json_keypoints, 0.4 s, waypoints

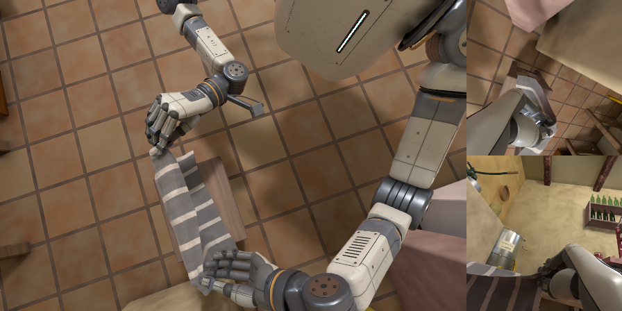R 446 -123 503, 95 -1 -31, 29 -30 91, 0, tips 16 48 123, 26 54 127, 6 44 124, -13 47 122, -28 49 109. L 584 104 508, 53 -81 -24, 3 -26 96, 0, tips 14 -41 125, 23 -50 126, 4 -50 125, -12 -47 122, -28 -49 109. Camera 431 51 977, -12 -10 -99, -60 80 -1
{"right": {"points": [332.2, -121.5, 540.7, 443.2, -120.1, 494.1, 449.1, -126.1, 512.3], "thumb": [16.3, 47.8, 123.4], "index": [25.6, 54.0, 126.7], "middle": [5.6, 43.6, 123.7], "ring": [-12.8, 46.8, 121.6], "little": [-27.9, 49.3, 108.9]}, "left": {"points": [520.0, 201.6, 536.8, 584.4, 101.7, 517.9, 583.9, 106.9, 498.6], "thumb": [14.4, -40.8, 124.7], "index": [22.6, -49.8, 125.5], "middle": [4.5, -49.8, 124.9], "ring": [-12.4, -47.0, 122.0], "little": [-27.6, -49.1, 109.3]}}

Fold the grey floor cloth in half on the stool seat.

{"right": {"points": [290.5, -92.0, 580.2, 403.6, -95.0, 539.0, 408.3, -101.7, 557.2], "thumb": [19.2, 74.3, 109.4], "index": [18.9, 34.1, 117.9], "middle": [4.7, 38.7, 121.0]}, "left": {"points": [481.4, 228.1, 588.8, 543.1, 126.3, 570.5, 542.8, 131.6, 551.2], "thumb": [19.4, -73.8, 108.3], "index": [18.4, -30.4, 116.7], "middle": [5.2, -41.5, 120.8], "ring": [-12.4, -47.5, 121.9], "little": [-28.0, -48.5, 109.2]}}
